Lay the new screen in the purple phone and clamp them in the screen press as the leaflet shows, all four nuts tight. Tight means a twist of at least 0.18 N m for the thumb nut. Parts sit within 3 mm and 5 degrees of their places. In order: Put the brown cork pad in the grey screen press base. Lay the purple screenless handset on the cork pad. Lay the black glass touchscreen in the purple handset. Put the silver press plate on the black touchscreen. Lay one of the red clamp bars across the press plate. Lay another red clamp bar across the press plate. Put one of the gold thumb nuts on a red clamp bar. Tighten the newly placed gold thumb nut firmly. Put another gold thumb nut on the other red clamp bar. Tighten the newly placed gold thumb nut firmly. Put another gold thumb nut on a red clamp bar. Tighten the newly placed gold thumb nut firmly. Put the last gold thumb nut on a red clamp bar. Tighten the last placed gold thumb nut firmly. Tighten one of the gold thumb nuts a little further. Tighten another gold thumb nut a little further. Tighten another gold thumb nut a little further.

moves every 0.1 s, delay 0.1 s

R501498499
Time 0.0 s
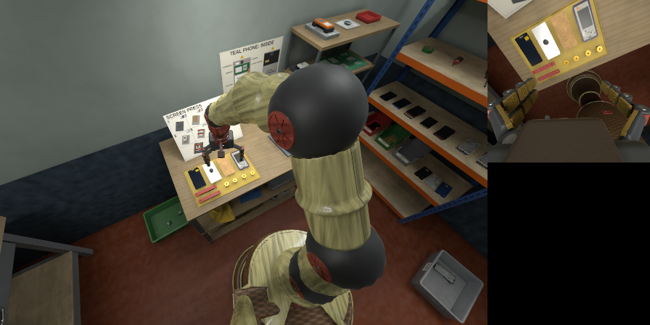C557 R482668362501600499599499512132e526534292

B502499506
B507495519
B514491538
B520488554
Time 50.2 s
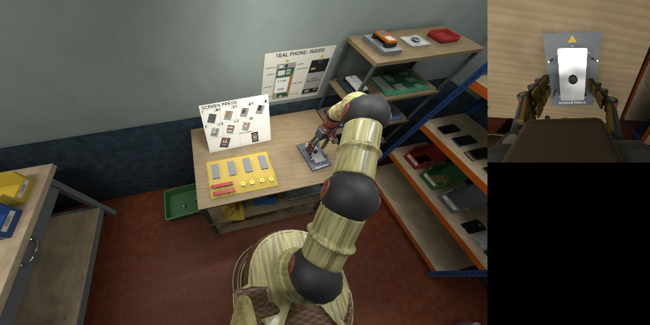C557 R610715416500600499594500535084e582579340

R446496479499487500500
R446498480500487500500
R446498479500486501500
R447498479500486501500
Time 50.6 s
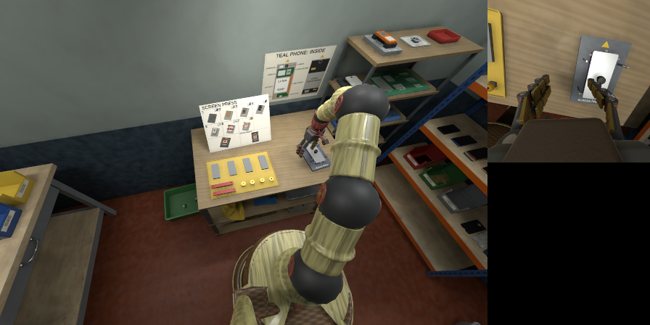C557 R591711409501600500586500551084e572569336

R447498479499486501500
R446498479499485500500
R446498479499484501500
R446498479500484501500
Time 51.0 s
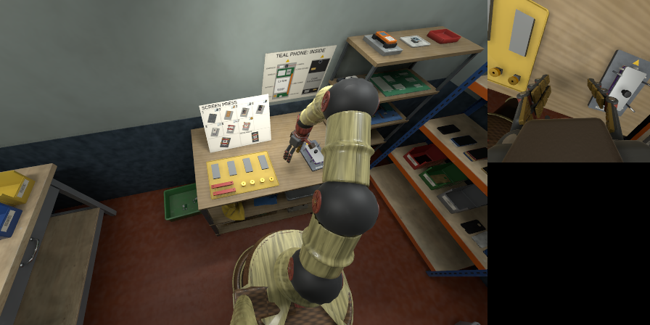C557 R570711401501600499575500567084e561563332

R447498480500484501500
R447499479500484501500
R447498479500484501500
R447498479500484501500
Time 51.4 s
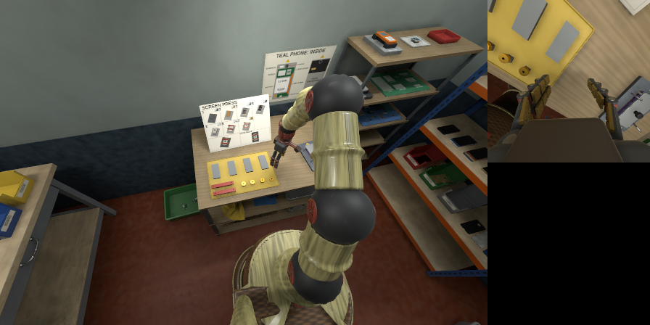C557 R550711393501600500558500582084e550559329

R447498480499484501500
R447499480499484501500
R447498480500484501500
R447499479500484501500
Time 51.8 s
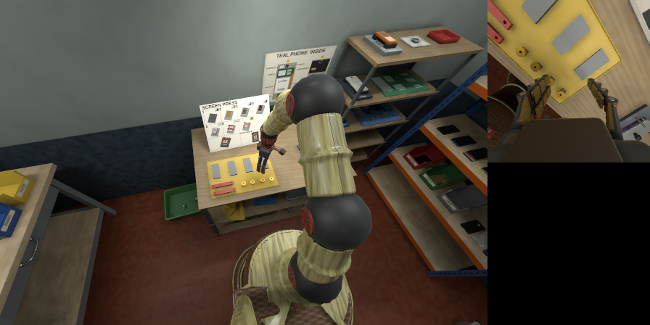C557 R529711385501600499538500592083e538557325

R448498479499484501500
R448498480499484501500
R448498480500485501500
R448499479500485502500
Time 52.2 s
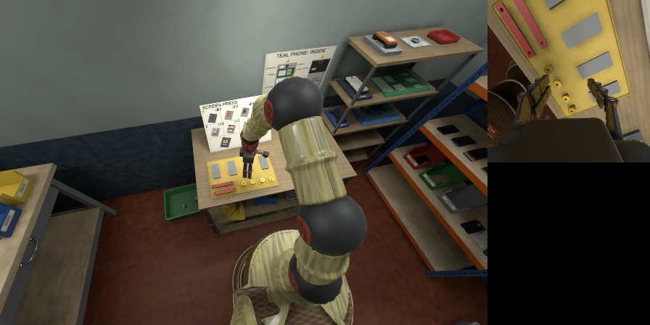C557 R508711377501600499517501599084e527556321

R448499479500486502500
R448500480499486501500
R449505481499487501500
R454512482499487501500
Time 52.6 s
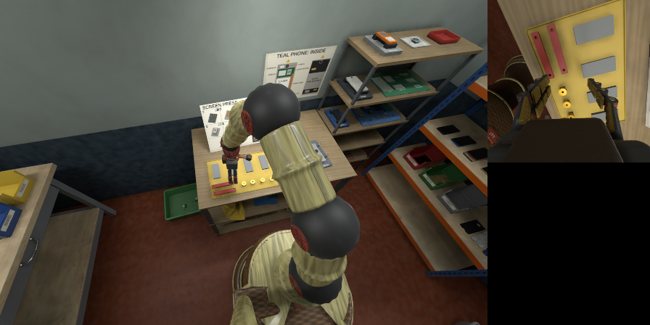C557 R487711369501600500497500600083e516556316

R469519487500488501500
R484520493500490501500
R495513497500494502500
R500504499
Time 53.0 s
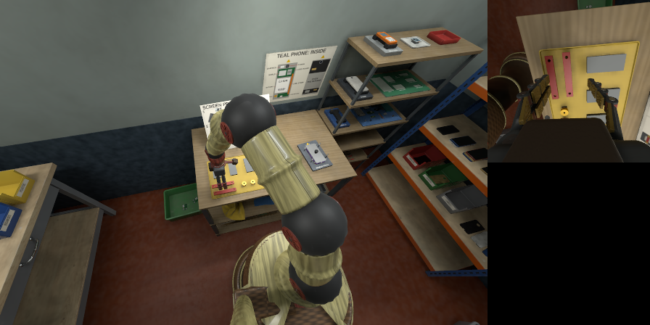C557 R474718363501600499480501598084e507562317

hold
R501498499500500500500
hold
hold
